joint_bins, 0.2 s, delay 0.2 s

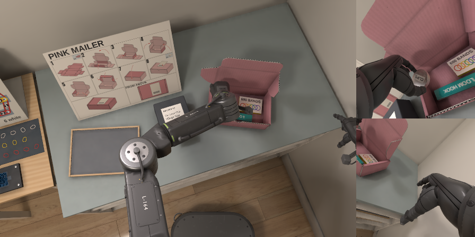R joints 62 85 -81 124 38 -42 58, 482 -335 973, 17 1 -99, 98 7 17, 61, tips 13 -11 103, 13 89 104, 5 37 62, -9 33 56, -18 33 50. L joints 72 20 -89 81 38 -66 71, 620 31 919, 3 0 -100, -100 2 -3, 27, tips 14 -12 105, 13 -66 106, 5 -38 53, -9 -36 47, -19 -36 42. Torso joints 772. Base. Camera 236 188 1888, 30 0 -95, 0 -100 0

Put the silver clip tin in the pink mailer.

128 128 128 128 128 128 128 192 128 128 128 128 128 128 128 128 128 128 128 128 128 128 128 118 115 126 98 124 147 122 38 128 128 128 128 128 128 128 128 128 128 128 128 128 128 128 128 128 128 128
